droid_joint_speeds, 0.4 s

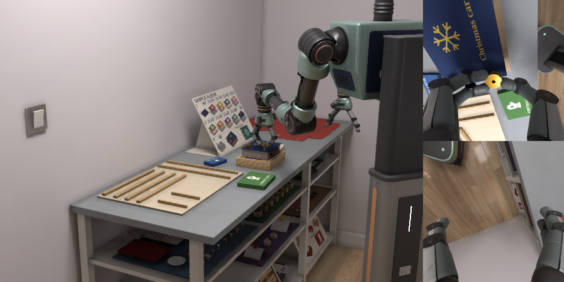R joints 45 2 50 -1 -94 -20, 639 -268 118, 0 -4 -100, 95 32 -1, 126, tips 0 -86 139, 12 85 140, -12 85 140. L joints 22 -6 85 -6 -106 25, 530 199 104, 0 0 -100, -91 -42 0, 17, tips 0 19 129, 12 -16 131, -12 -13 130. Torso joints 816. Base. Camera -1508 1193 741, 90 -34 -26, -35 -94 0

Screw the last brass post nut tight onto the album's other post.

[0.00, 0.00, -0.01, 0.00, 0.00, 0.00, 0.00, 0.000, 0.000, 0.000, 0.000, 0.000, 0.000, 0.000, 0.000, 0.000, 0.00, -0.01, -0.01, -0.01, 0.01, 0.00, 0.99, 0.000, 0.000, 0.000, 0.000, 0.000, 0.000, 0.000, 0.000, 0.000, 0.000, 0.000, 0.000, 0.000]
